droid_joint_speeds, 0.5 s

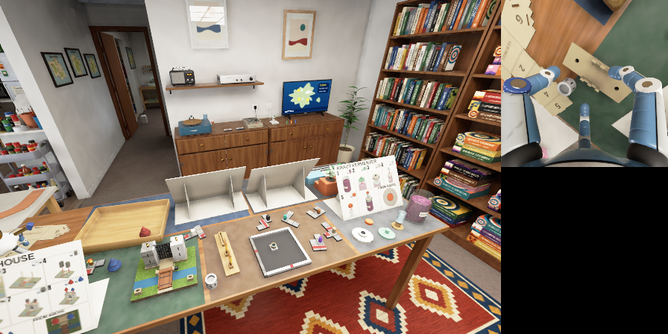R joints -45 56 -55 99 72 41 132, 623 61 109, 34 1 -94, -94 -7 -34, 82, tips 0 -49 147, 42 25 147, -42 25 147. Torso joints 580. Base. Camera -213 -653 801, 84 -26 -47, -31 -95 -2

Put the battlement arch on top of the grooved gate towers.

[0.07, 0.09, 0.09, -0.01, 0.17, -0.06, -0.16, 0.43, 0.000, 0.000, 0.000, 0.000, 0.000, 0.000, 0.000, 0.000, 0.000, 0.000, 0.000, 0.000, 0.000]
